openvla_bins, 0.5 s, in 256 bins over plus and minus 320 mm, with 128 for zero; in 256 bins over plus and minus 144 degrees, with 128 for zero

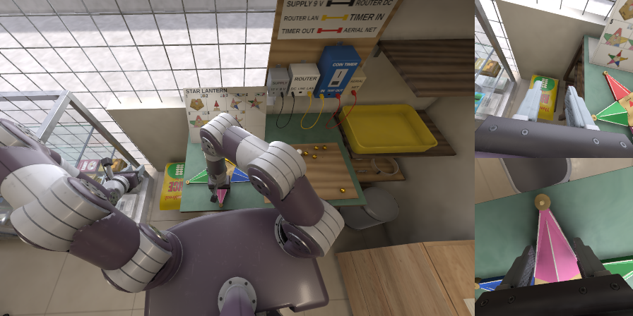R -79 156 903, 0 50 87, -100 1 -1, 64. L -417 45 765, -5 -36 93, 100 -6 3, 40. Base. Camera 884, 0 -50 -86

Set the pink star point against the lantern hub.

128 130 131 128 128 128 168 128 128 128 128 128 128 108 128 128 128
